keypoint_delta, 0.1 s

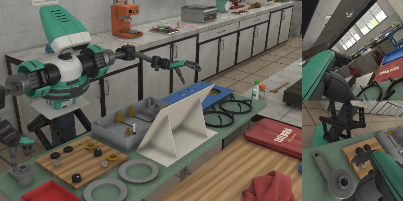R -516 757 1153, -1 100 0, 18 0 98, 92, tips 15 -7 124, 24 100 125, 7 100 125, -10 40 66, -22 39 60. L 225 649 1849, 68 71 -19, -68 71 18, 96, tips 15 12 123, 21 -106 124, 4 -106 125, -13 -107 122, -28 -104 102. Base. Camera 872, 0 40 92, 100 0 0

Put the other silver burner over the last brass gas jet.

R499509500502501505500501497i500500500m500500500r500500500l500500500 L500500500i500500500m500500500 B500500500
